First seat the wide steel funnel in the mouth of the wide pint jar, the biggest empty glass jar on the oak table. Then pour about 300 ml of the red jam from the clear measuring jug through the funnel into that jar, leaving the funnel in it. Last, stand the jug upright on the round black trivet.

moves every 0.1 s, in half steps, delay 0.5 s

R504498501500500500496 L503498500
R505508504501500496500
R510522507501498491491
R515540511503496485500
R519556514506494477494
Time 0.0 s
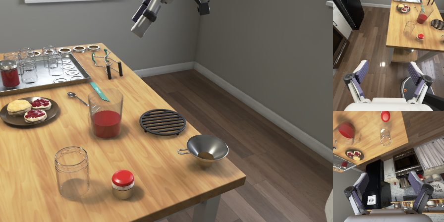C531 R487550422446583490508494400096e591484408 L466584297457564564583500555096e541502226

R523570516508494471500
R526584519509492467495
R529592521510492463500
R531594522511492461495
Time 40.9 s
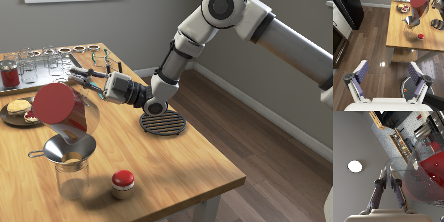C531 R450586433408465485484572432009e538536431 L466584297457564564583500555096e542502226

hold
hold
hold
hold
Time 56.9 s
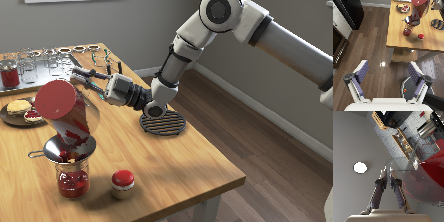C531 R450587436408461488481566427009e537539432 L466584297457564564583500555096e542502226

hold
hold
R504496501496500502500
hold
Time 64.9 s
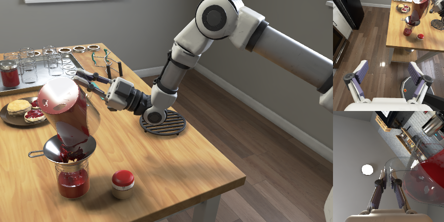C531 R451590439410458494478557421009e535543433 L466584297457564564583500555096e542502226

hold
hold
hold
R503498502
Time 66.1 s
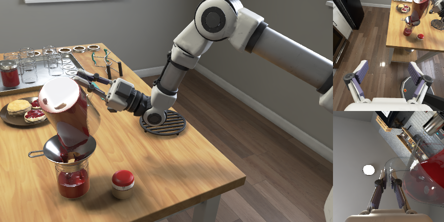C531 R452591440410457495478555419009e535544433 L466584297457564564583500555096e542502226

hold
R504498501
R504498501496502502500
hold
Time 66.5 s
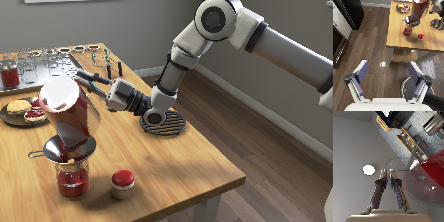C531 R452591440410457495478555419009e535544433 L466584297457564564583500555096e542502226

hold
R503496502496500499500
R503498502
R503498502496500502500
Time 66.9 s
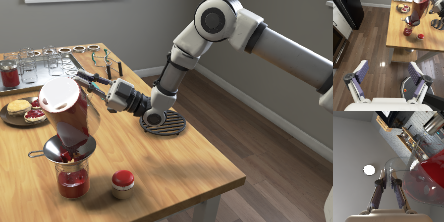C531 R452591440410457496478554419009e535544433 L466584297457564564583500555096e542502226

R504498501
hold
hold
R504496501496500502500
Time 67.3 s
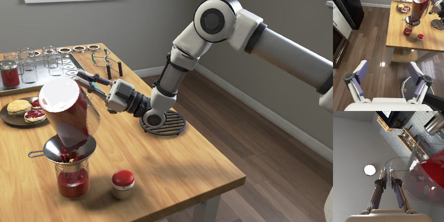C531 R452591441410457497477553418009e535544433 L466584297457564564583500555096e542502226

hold
R503498502
hold
R503496502494500501500
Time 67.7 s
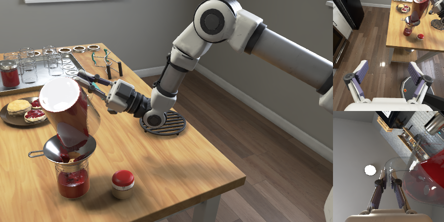C531 R452592441410456497477553418009e535545433 L466584297457564564583500555096e542502226

R504496501
hold
hold
hold
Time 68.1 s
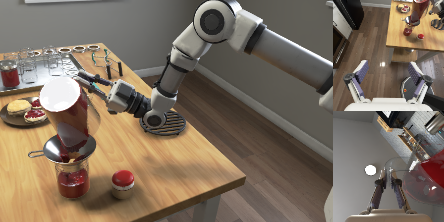C531 R452592441410456497477552418009e535545433 L466584297457564564583500555096e542502226

hold
hold
hold
hold
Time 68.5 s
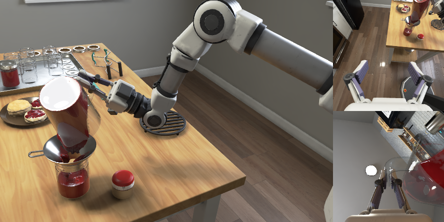C531 R452592441410456498477551417009e535545433 L466584297457564564583500555096e542502226

hold
hold
hold
hold
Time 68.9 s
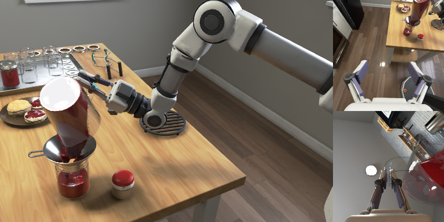C531 R452592441410456498477551417009e535545433 L466584297457564564583500555096e542502226

hold
hold
hold
hold
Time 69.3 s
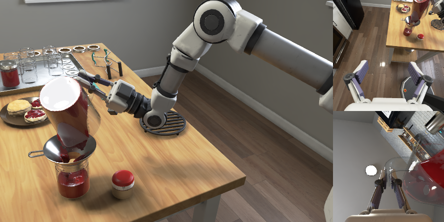C531 R452592441410456498477551417009e535545433 L466584297457564564583500555096e542502226

hold
hold
hold
hold
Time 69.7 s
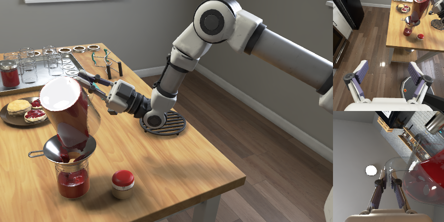C531 R452592441410456498477551417009e535545433 L466584297457564564583500555096e542502226

hold
hold
hold
hold
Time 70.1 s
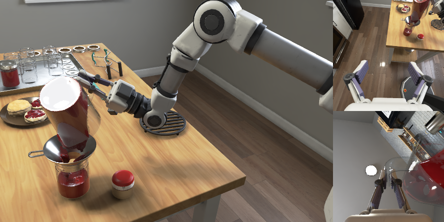C531 R452592441410456498477551417009e535545433 L466584297457564564583500555096e542502226

hold
hold
hold
hold
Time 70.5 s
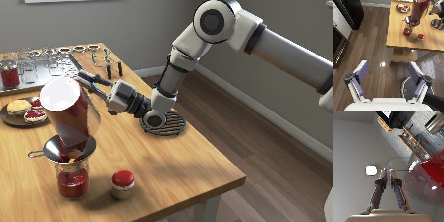C531 R452592441410456498477551417009e535545433 L466584297457564564583500555096e542502226

hold
hold
hold
hold
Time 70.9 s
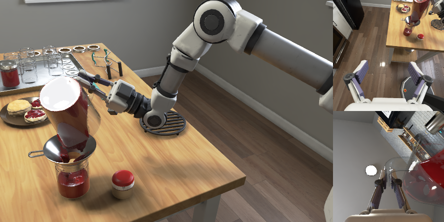C531 R452592441410456498477551417009e535545433 L466584297457564564583500555096e542502226

hold
hold
hold
hold
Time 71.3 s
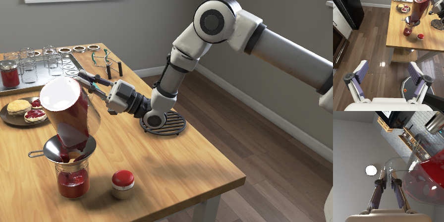C531 R452592441410456498477551417009e535545433 L466584297457564564583500555096e542502226

hold
hold
hold
hold
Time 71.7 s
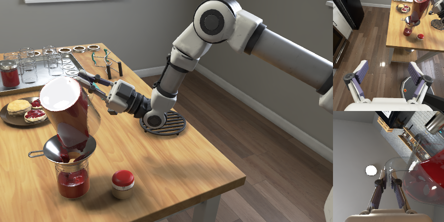C531 R452592441410456498477551417009e535545433 L466584297457564564583500555096e542502226

hold
hold
hold
hold
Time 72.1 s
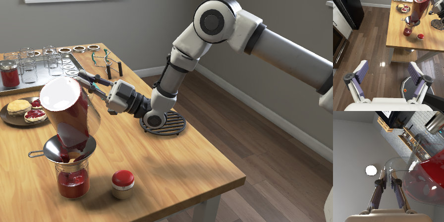C531 R452592441410456498477551417009e535545433 L466584297457564564583500555096e542502226

hold
hold
hold
hold
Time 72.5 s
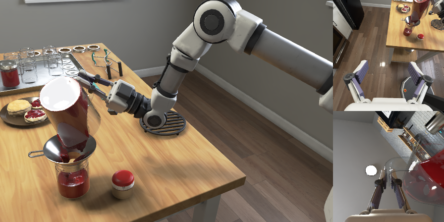C531 R452592441410456498477551417009e535545433 L466584297457564564583500555096e542502226

hold
hold
hold
hold
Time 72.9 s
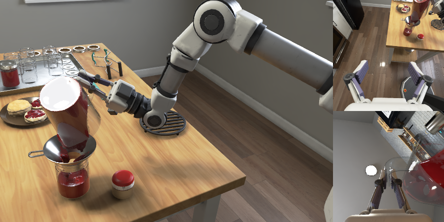C531 R452592441410456498477551417009e535545433 L466584297457564564583500555096e542502226

hold
hold
hold
hold
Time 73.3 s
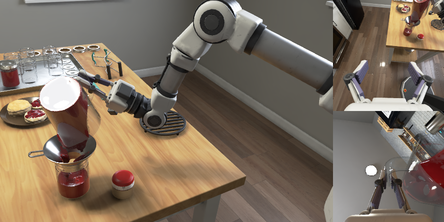C531 R452592441410456498477551417009e535545433 L466584297457564564583500555096e542502226

hold
hold
hold
hold
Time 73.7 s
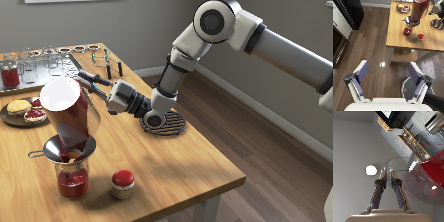C531 R452592441410456498477551417009e535545433 L466584297457564564583500555096e542502226

hold
hold
hold
hold
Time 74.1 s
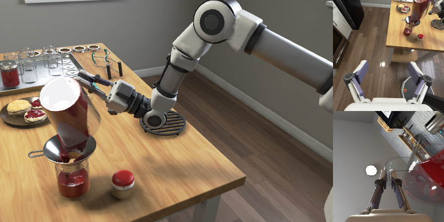C531 R452592441410456498477551417009e535545433 L466584297457564564583500555096e542502226

hold
hold
hold
hold
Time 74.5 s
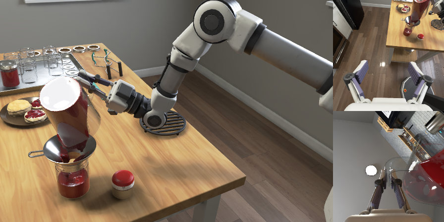C531 R452592441410456498477551417009e535545433 L466584297457564564583500555096e542502226

hold
hold
hold
hold
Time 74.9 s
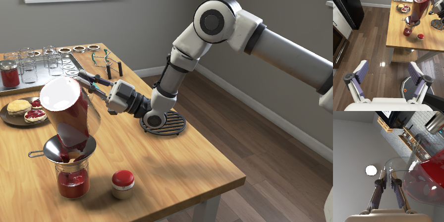C531 R452592441410456498477551417009e535545433 L466584297457564564583500555096e542502226

hold
hold
hold
hold
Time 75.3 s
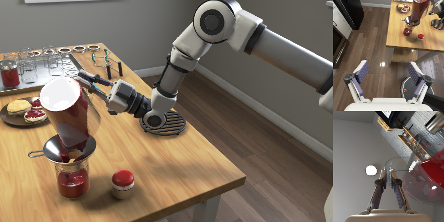C531 R452592441410456498477551417009e535545433 L466584297457564564583500555096e542502226

hold
hold
hold
hold
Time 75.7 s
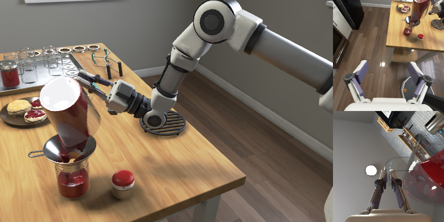C531 R452592441410456498477551417009e535545433 L466584297457564564583500555096e542502226

hold
hold
hold
hold
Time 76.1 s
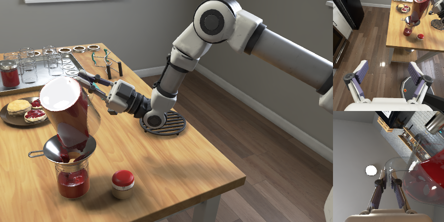C531 R452592441410456498477551417009e535545433 L466584297457564564583500555096e542502226

hold
hold
hold
hold
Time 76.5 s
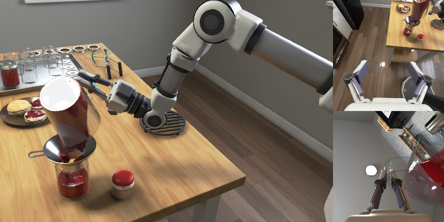C531 R452592441410456498477551417009e535545433 L466584297457564564583500555096e542502226

hold
hold
hold
hold
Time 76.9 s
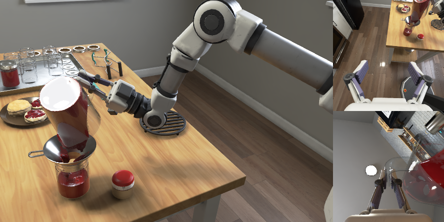C531 R452592441410456498477551417009e535545433 L466584297457564564583500555096e542502226

hold
hold
hold
hold
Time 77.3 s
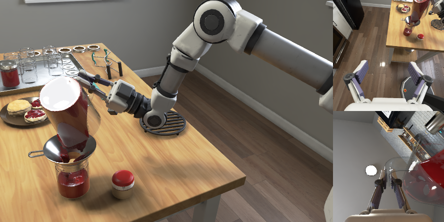C531 R452592441410456498477551417009e535545433 L466584297457564564583500555096e542502226

hold
hold
hold
hold
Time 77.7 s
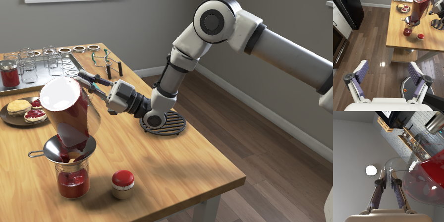C531 R452592441410456498477551417009e535545433 L466584297457564564583500555096e542502226

R503494500500500500500
hold
R503492500502500501500
R503492500502500501500
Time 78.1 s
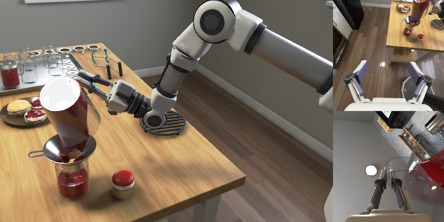C531 R452592441410456498477551417009e535545433 L466584297457564564583500555096e542502226

R501492498503498500500
R502492497503498500500
R502490497503500500500
R501490496503500500500
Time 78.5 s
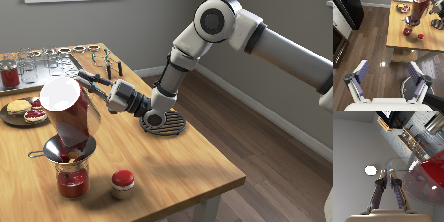C531 R452592441410456497477553418009e535544433 L466584297457564564583500555096e542502226

R499490494503498500500
R500490493504498498500
R500490493506500499500
R500490493504500501500
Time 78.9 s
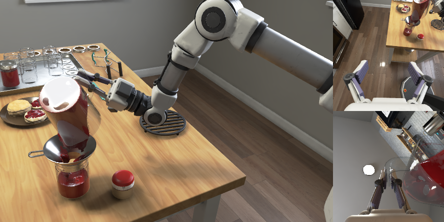C531 R452591441410457495478556420009e536543433 L466584297457564564583500555096e542502226

R500490493503498500500
R501490491504498498500
R501490491506498499500
R500490493504500501500
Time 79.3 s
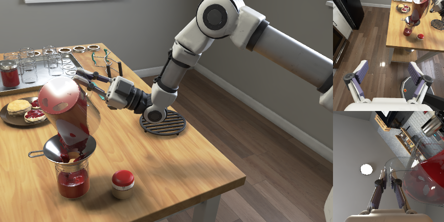C531 R451589439409459493479560422009e536542433 L466584297457564564583500555096e542502226

R502490494503500500500
R502490494503500500500
R502492494503498500500
R500492493503498500500
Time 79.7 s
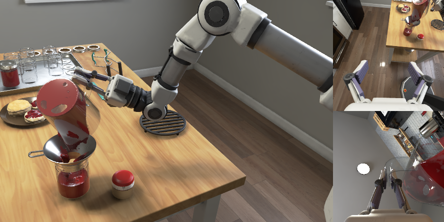C531 R451588438409460490481564425008e537540433 L466584297457564564583500555096e542502226

R501492496503500500500
R501492496503500500500
R502494494503500500500
hold
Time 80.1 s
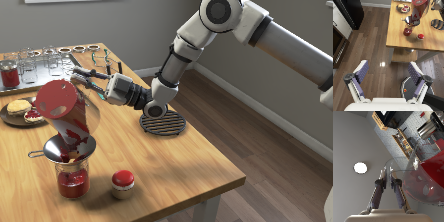C531 R450587436408462488481567428008e537539433 L466584297457564564583500555096e542502226

hold
R503496502
R504498505496500502500
R505498506493500503500
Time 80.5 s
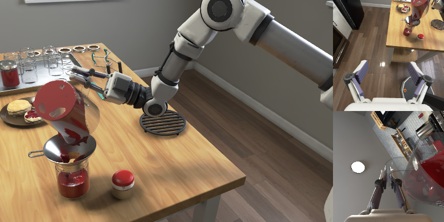C531 R450586435408463486483570431008e538537432 L466584297457564564583500555096e542502226

R505500506493500503500
R505500506493500503500
R505500506493502503500
R505500506492502501500
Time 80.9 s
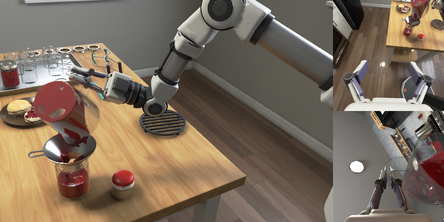C531 R450586435408463486483570431008e538538433 L466584297457564564583500555096e542502226

R504500505492500501500
R504500505492500501500
R505502506493500503500
R505502506493502503500
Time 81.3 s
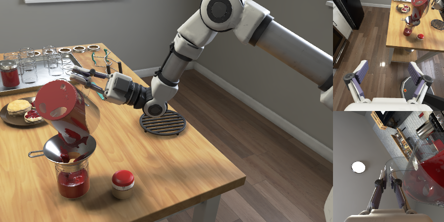C531 R450587437409462488482567428008e537539433 L466584297457564564583500555096e542502226

R507502507492502504500
R505500506490500503500
R505502506492500501500
R505502506492502501500
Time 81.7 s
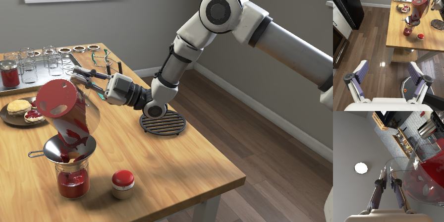C531 R451588438409461489481564426008e537540433 L466584297457564564583500555096e542502226

R505502506493502503500
R505500506493500503500
R505500506493500503500
R505500506492500501500
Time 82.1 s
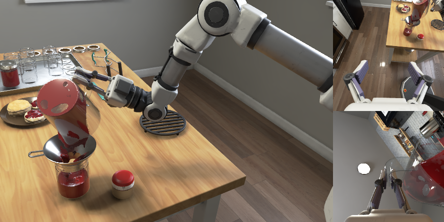C531 R451589439409459492480561423008e537541434 L466584297457564564583500555096e542502226

R506500505493502503500
R505500504493502503500
R505500504
R503498502494500501500
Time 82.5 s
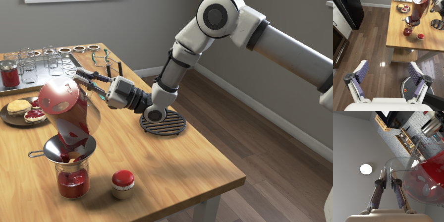C531 R452590440409458493479558421008e536543434 L466584297457564564583500555096e542502226

hold
R504496501496500502500
hold
hold
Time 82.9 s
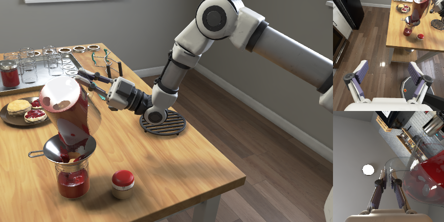C531 R452591441410457496478555420008e536544434 L466584297457564564583500555096e542502226

hold
hold
hold
hold
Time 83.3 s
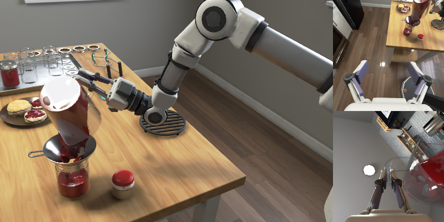C531 R452591442410457496478554419008e536544434 L466584297457564564583500555096e542502226

hold
hold
R501496498
R501494498500500500500
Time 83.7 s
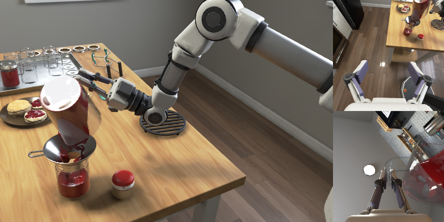C531 R452591442410457496478554419008e536544434 L466584297457564564583500555096e542502226

R501494496
R501492496502498501500
R502492494503498500500
R502492494503500500500
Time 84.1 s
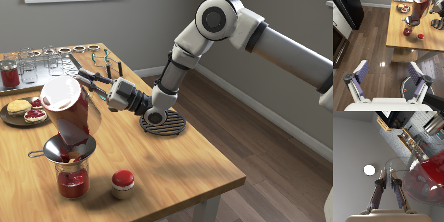C531 R452591442410457496478554419008e536544434 L466584297457564564583500555096e542502226

R502492494503500500500
R502492494503498500500
R502490494503498500500
R501492496503500500500
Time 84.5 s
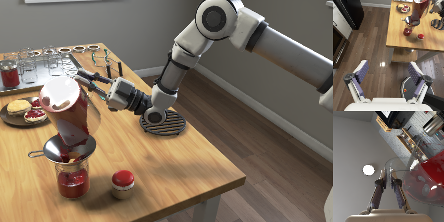C531 R452590441410457494478556420008e536543434 L466584297457564564583500555096e542502226

R500492493503500500500
R500490493503498500500
R500490493503498500500
R502490494504500501500
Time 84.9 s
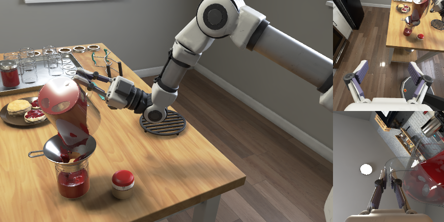C531 R451589439409459492480560422008e536542434 L466584297457564564583500555096e542502226

R502492494504500501500
R502492494503500500500
R500492493503500500500
R500492493503498500500
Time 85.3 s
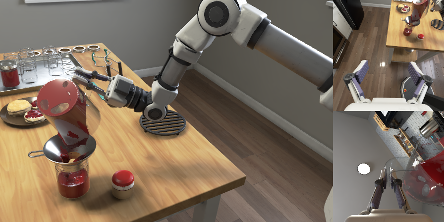C531 R451588438409460490481563424008e537540433 L466584297457564564583500555096e542502226

R502492494503498500500
R502492497503500500500
R502492497503500500500
R501492496
